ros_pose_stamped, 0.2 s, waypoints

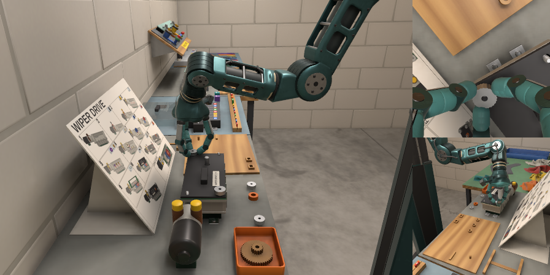R 475 157 955, 0 0 -100, -76 66 0, 20, tips 0 -14 152, 18 10 152, -17 10 152. Base. Camera 124 873 1329, 36 -85 -39, -92 -39 -2
pose: {position: {x: 0.4749, y: 0.1575, z: 0.9553}, orientation: {x: -0.415, y: 0.910, z: 0.000, w: 0.000}}
gripper: {position: 0.0202}
thumb: {thumb_x: 0.0000, thumb_y: -0.0144, thumb_z: 0.1517}
index: {index_x: 0.0181, index_y: 0.0104, index_z: 0.1516}
middle: {middle_x: -0.0173, middle_y: 0.0100, middle_z: 0.1519}
base: {forward: 0.0000, left: 0.0000, turn_left: 0.000}

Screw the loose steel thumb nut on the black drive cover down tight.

pose: {position: {x: 0.4739, y: 0.1575, z: 0.9553}, orientation: {x: -0.371, y: 0.929, z: 0.001, w: -0.002}}
gripper: {position: 0.0045}
thumb: {thumb_x: 0.0000, thumb_y: 0.0006, thumb_z: 0.1433}
index: {index_x: -0.0013, index_y: -0.0005, index_z: 0.1406}
middle: {middle_x: 0.0041, middle_y: -0.0025, middle_z: 0.1399}
